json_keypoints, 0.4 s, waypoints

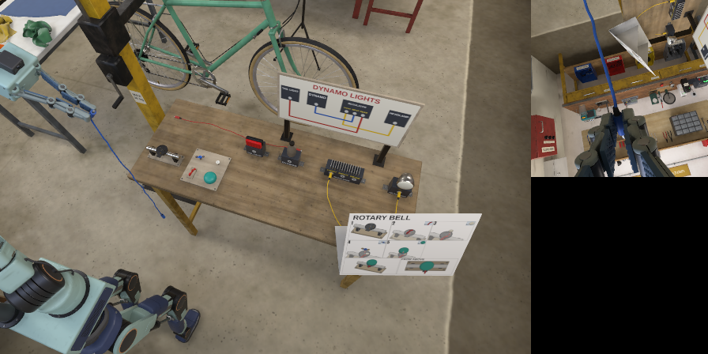R 417 -143 1545, 0 -87 -50, 100 1 0, 10. Base. Camera 124 -701 2066, 44 19 -88, 33 -94 -4
{"arm": {"points": [416.8, -39.2, 1605.2, 402.0, -143.2, 1545.3, 432.3, -143.1, 1545.2]}, "base": [0.0, 0.0, 0.000]}

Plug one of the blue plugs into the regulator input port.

{"arm": {"points": [417.9, -40.5, 1604.7, 408.0, -144.4, 1544.6, 428.0, -144.3, 1544.5]}, "base": [24.9, -30.1, 0.000]}
